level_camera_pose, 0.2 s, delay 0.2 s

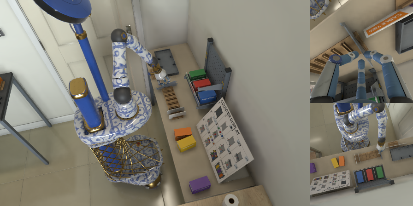R -23 1345 1243, 32 95 8, 68 -29 67, 16, tips 0 -16 147, 14 8 147, -13 8 146. Base. Camera 2217, -6 79 61, 100 8 0
R494836561532595508568471567016t500500500i500500500m500500500 B500500500

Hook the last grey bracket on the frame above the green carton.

R494843561531595507569473567016
